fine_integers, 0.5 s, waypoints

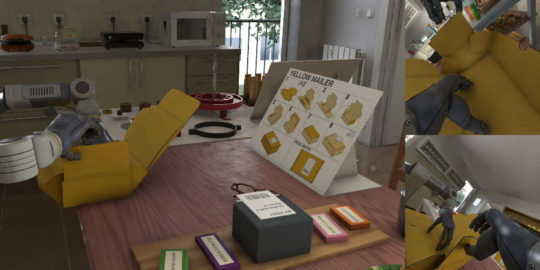R 475 -93 911, 45 61 -65, 39 52 76, 36, tips 13 22 124, 21 72 125, 4 73 125, -13 73 122, -27 76 110. L 529 85 766, 2 -3 -100, -16 99 -3, 96, tips 17 10 123, 21 -101 125, 4 -101 125, -13 -101 122, -28 -100 105. Base. Camera 391 -1042 1219, 36 89 -30, 93 -37 1
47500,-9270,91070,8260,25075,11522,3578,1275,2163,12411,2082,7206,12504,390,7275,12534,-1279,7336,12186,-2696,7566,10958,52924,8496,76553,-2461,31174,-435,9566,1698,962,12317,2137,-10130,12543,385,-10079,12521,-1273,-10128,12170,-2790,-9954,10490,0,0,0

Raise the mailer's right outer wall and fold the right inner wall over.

47251,-3120,90372,8321,25053,11571,3350,1536,2392,12409,2085,7157,12507,387,7309,12529,-1283,7366,12187,-2705,7635,10960,52544,8691,75368,-2362,31364,-31,8066,1215,330,12422,2140,-10102,12535,567,-8842,12669,-1269,-10148,12167,-2817,-10045,10414,3,-4,2
